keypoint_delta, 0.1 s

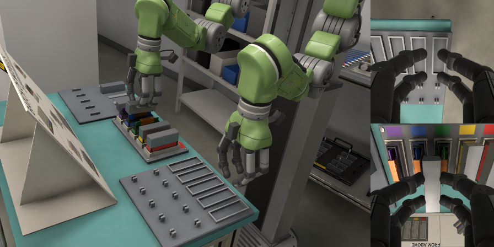R -79 433 836, -8 100 -4, 55 1 -84, 16, tips 19 -16 146, 18 16 146, -18 16 146, -18 -16 146. L 156 447 564, 0 100 0, 52 0 -85, 13, tips 19 14 146, 18 -15 146, -18 -15 146, -18 15 146. Base. Camera 542, 5 51 86, 100 -10 0

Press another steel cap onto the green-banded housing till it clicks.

R520506491508500484492499509t500530483i500456470m500458472r500544470 L500500500502500497497500504t500500500i500500500m500499500r500500500 B500500500
